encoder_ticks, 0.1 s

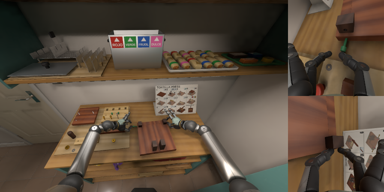R joints 11 27 -10 82 -44 -22 45, 634 -211 66, 61 46 -64, 69 10 72, 8, tips 0 -14 145, 23 102 129, 0 12 146, -23 102 129. L joints 13 11 -1 76 -57 -32 63, 612 120 44, 46 -58 -67, -88 -24 -41, 17, tips 0 16 143, 23 -102 129, 0 -19 147, -23 -98 133. Torso joints 922. Base. Head 0 41. Camera 139 2 797, 75 0 -66, 0 -100 0
2168,2351,1933,2986,1542,1799,2556,8,0,-14,145,23,102,129,0,12,146,-23,102,129,2196,2178,2033,2907,1401,1689,2770,17,0,16,143,23,-102,129,0,-19,147,-23,-98,133,922,0,0,2048,2047,2515

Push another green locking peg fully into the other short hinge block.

2168,2351,1933,2985,1541,1800,2556,8,0,-13,145,23,102,129,0,12,147,-23,102,129,2196,2167,2025,2907,1412,1687,2767,25,0,25,146,23,-103,129,0,-19,147,-23,-101,130,922,0,0,2048,2047,2515
